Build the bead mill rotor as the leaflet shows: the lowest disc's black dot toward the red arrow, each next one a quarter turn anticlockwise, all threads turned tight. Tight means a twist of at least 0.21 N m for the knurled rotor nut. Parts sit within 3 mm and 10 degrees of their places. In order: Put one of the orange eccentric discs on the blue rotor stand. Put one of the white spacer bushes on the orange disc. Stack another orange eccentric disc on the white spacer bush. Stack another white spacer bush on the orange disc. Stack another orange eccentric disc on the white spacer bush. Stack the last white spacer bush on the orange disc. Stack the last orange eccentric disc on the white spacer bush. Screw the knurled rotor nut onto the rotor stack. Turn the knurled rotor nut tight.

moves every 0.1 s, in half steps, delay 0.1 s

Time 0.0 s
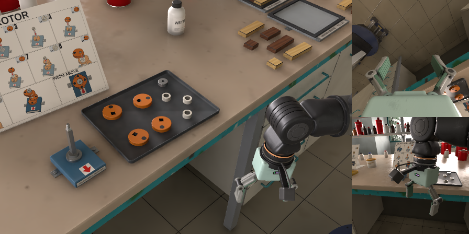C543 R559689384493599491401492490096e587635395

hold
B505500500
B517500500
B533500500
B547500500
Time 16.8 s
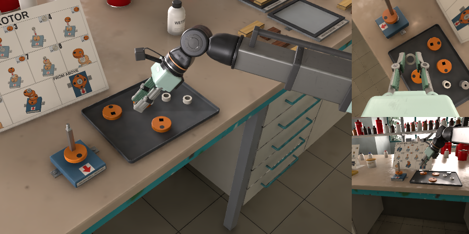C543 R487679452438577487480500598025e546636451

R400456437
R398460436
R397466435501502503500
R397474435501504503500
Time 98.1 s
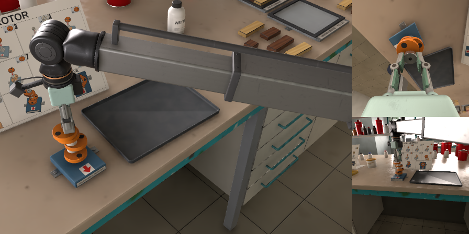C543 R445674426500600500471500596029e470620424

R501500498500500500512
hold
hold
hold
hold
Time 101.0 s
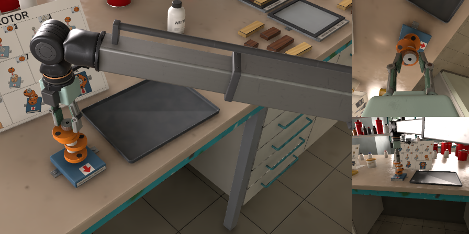C543 R445674426500600500591500459041e470620424

R500500500500364500500
R500500500500364500500
R500502500500364500500
R500502500500372500500
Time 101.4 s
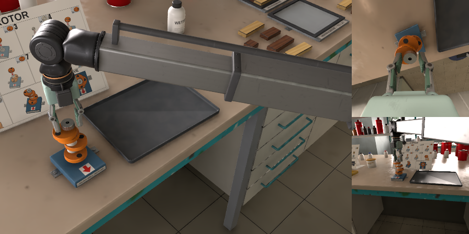C543 R445674426500600500587500550041e470620424

R500500500500412500500
R500500500500456500500
hold
hold
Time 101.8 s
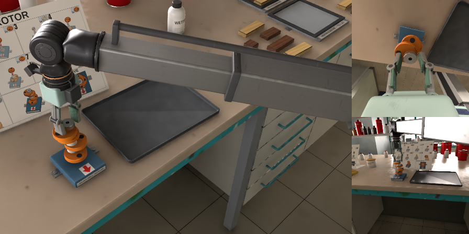C543 R445674426500600500552500585041e470620424

hold
R500500500500500500479
hold
hold
hold
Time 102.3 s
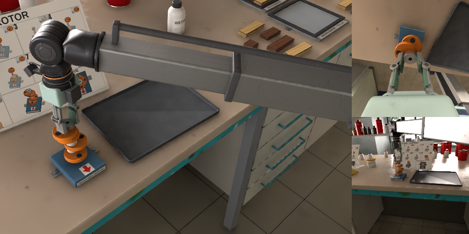C543 R445674426500600500552500585029e470620424

R500500500500508500500
R500500500500546500500
R500500500500590500500
R500500500500622500500
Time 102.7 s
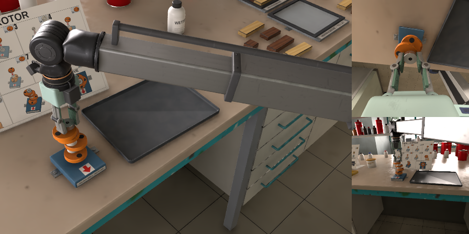C543 R445674426500600500564500577029e470620424

R500500500500632500500
R500500500500634500500
R502500501500634500500
R502500501500636500500
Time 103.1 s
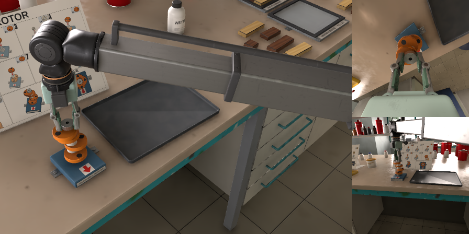C543 R445674426500600500600500507029e470620424

R502500501500636500500
R502500501500636500500
R502500501500634500500
R504500501500634500500
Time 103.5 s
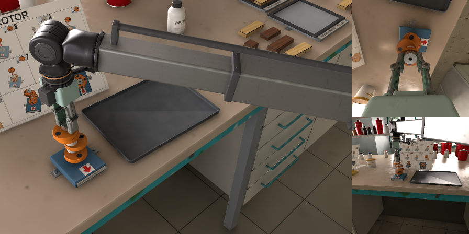C543 R445674426500600500572500431029e470620424

R504500501500634500500
R504500501500636500500
R504500501501636498500
R506500499501636498500
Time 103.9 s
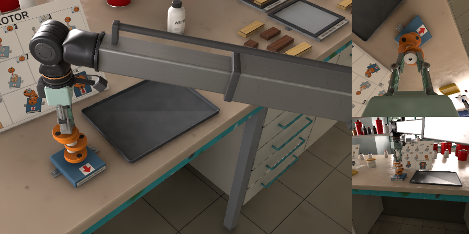C543 R445674426500600500498500400029e470620424

R504500498500634500500
R504500498500634500500
R504500498500634500500
R504500498500636500500
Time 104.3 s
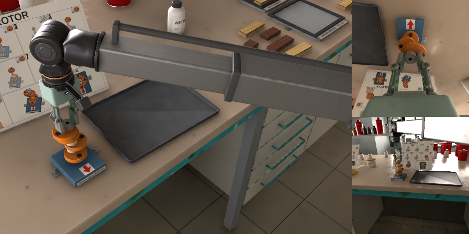C543 R445674426500600500425500434029e470620424

R504500498500636500500
R502500497500634500500
R502500497500634500500
R502500497500634500500
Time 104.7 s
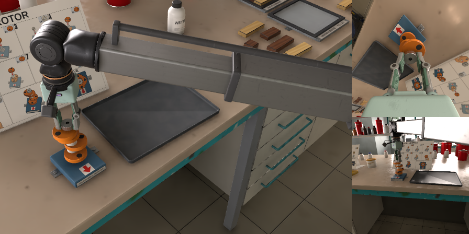C543 R445674426500600500400500501029e470620424

R502500497500628500500
R501500496500590500500
hold
hold
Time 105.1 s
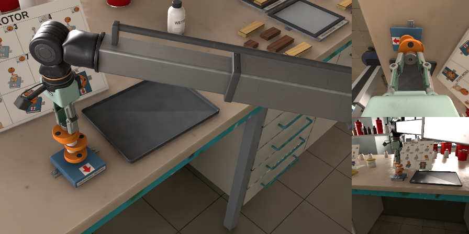C543 R445674426500600500429500570032e470620423

hold
R503500499
R503500499498502499521
hold
hold
